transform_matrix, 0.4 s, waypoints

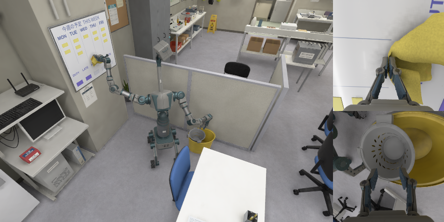R -18 -545 414, -1 35 -94, -1 -94 -35, 52. L 505 708 1353, 72 69 0, 1 0 -100, 2. Base. Camera -1564 236 2197, 74 -13 -66, -19 -98 -1
right matrix: 1.000 -0.007 -0.007 -0.018 -0.004 -0.937 0.350 -0.545 -0.009 -0.350 -0.937 0.414; gripper: 0.052
left matrix: 0.690 0.005 0.724 0.505 -0.724 -0.002 0.690 0.708 0.005 -1.000 0.002 1.353; gripper: 0.002
base: 0.000 0.000 0.000

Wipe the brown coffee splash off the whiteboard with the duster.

right matrix: 1.000 -0.007 -0.006 -0.018 -0.005 -0.937 0.350 -0.545 -0.008 -0.350 -0.937 0.415
left matrix: 0.692 -0.001 0.722 0.491 -0.722 0.003 0.692 0.722 -0.002 -1.000 0.001 1.334; gripper: 0.000
base: 0.000 0.001 -0.001
